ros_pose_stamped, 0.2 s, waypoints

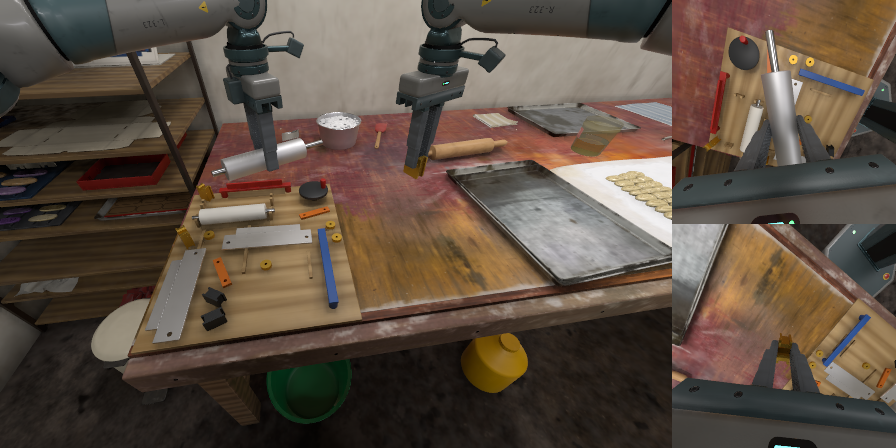R 651 -171 239, 0 0 -100, -58 81 0, 21. L 650 146 239, 0 0 -100, -82 -57 0, 43. Base. Head 0 42. Camera 141 0 516, 74 0 -67, 0 -100 0
right_pose: {position: {x: 0.6505, y: -0.1711, z: 0.2389}, orientation: {x: 0.306, y: -0.952, z: 0.000, w: 0.001}}
right_gripper: {position: 0.0210}
left_pose: {position: {x: 0.6505, y: 0.1465, z: 0.2388}, orientation: {x: -0.887, y: 0.461, z: 0.001, w: 0.002}}
left_gripper: {position: 0.0433}
base: {forward: 0.0000, left: 0.0000, turn_left: 0.000}
head: {pan: -0.001, tilt: 0.732}

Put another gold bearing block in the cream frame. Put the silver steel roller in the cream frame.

right_pose: {position: {x: 0.6500, y: -0.1708, z: 0.2400}, orientation: {x: 0.306, y: -0.952, z: -0.001, w: 0.001}}
right_gripper: {position: 0.0000}
left_pose: {position: {x: 0.6500, y: 0.1469, z: 0.2416}, orientation: {x: -0.887, y: 0.461, z: 0.001, w: 0.002}}
left_gripper: {position: 0.0331}
base: {forward: 0.0000, left: -0.0011, turn_left: 0.000}
head: {pan: -0.003, tilt: 0.732}
